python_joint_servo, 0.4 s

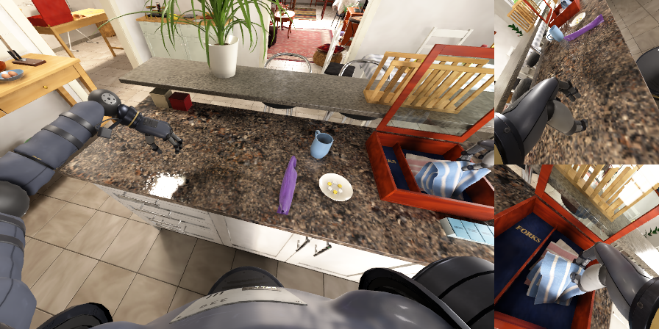R joints 141 106 -127 69 83 -62 -15, 384 -752 119, 0 0 -100, 94 -34 0, 0, tips 15 40 122, 23 56 124, 6 56 124, -10 43 56, -22 41 51. L joints 69 46 -65 73 107 -80 -68, 579 246 93, 1 0 -100, -2 100 0, 48, tips 15 -15 124, 24 -78 125, 6 -78 125, -10 -40 66, -21 -39 60. Torso joints 752. Base. Head -6 52. Camera 125 -8 547, 62 -6 -78, -10 -100 0
right.servo_j([2.466, 1.845, -2.215, 1.212, 1.444, -1.082, -0.256])
right.gripper.move(0.000)
right.move_thumb(0.015, 0.040, 0.122)
right.move_index(0.023, 0.056, 0.124)
right.move_middle(0.006, 0.056, 0.124)
right.move_ring(-0.010, 0.043, 0.056)
right.move_little(-0.022, 0.041, 0.051)
left.servo_j([1.209, 0.811, -1.126, 1.275, 1.870, -1.397, -1.178])
left.gripper.move(0.048)
left.move_thumb(0.015, -0.015, 0.124)
left.move_index(0.024, -0.078, 0.125)
left.move_middle(0.006, -0.078, 0.125)
left.move_ring(-0.010, -0.040, 0.066)
left.move_little(-0.021, -0.039, 0.060)
torso.move(0.752)
base.move(0.000, 0.000, 0.000)
head.move(-0.099, 0.902)

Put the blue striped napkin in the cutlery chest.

right.servo_j([2.368, 1.732, -2.318, 1.104, 1.624, -0.932, -0.290])
right.move_thumb(0.017, 0.052, 0.118)
right.move_index(0.022, 0.050, 0.122)
right.move_middle(0.006, 0.050, 0.122)
right.move_little(-0.022, 0.041, 0.052)
left.servo_j([1.210, 0.811, -1.126, 1.276, 1.871, -1.398, -1.177])
left.move_ring(-0.010, -0.040, 0.065)
left.move_little(-0.021, -0.039, 0.059)
